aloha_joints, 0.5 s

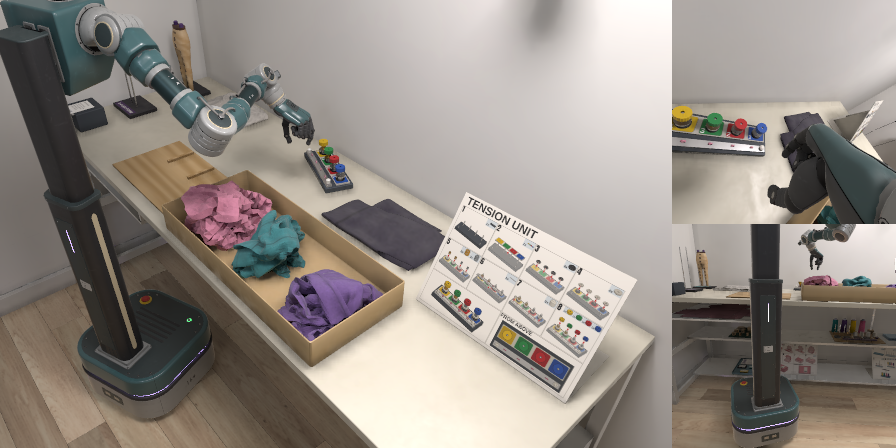R joints -16 57 7 114 20 -91 87, 388 -473 982, -1 1 -100, 33 -95 -1, 28, tips 15 17 124, 15 76 125, 6 43 74, -10 40 66, -21 39 59. Torso joints 854. Base. Camera -909 -1329 1827, 70 39 -60, 49 -87 0
[-0.281, 1.003, 0.117, 1.997, 0.351, -1.591, 1.510, 0.29, 0.015, 0.017, 0.124, 0.015, 0.076, 0.125, 0.006, 0.043, 0.074, -0.010, 0.040, 0.066, -0.021, 0.039, 0.059, 0.854, 0.000, 0.000, 0.000]

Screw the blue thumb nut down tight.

done
